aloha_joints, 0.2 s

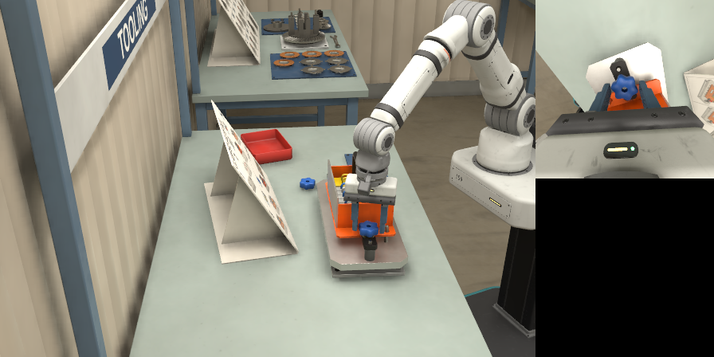R joints -20 37 87 0 55 146, 624 205 118, 1 0 -100, 81 -59 0, 50. Torso joints 506. Camera 1286 1265 905, -32 -82 -47, -92 38 -3
[-0.349, 0.652, 1.523, -0.002, 0.961, 2.550, 0.46, 0.506]

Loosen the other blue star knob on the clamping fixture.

[-0.349, 0.649, 1.527, -0.002, 0.960, 2.549, 0.09, 0.506]
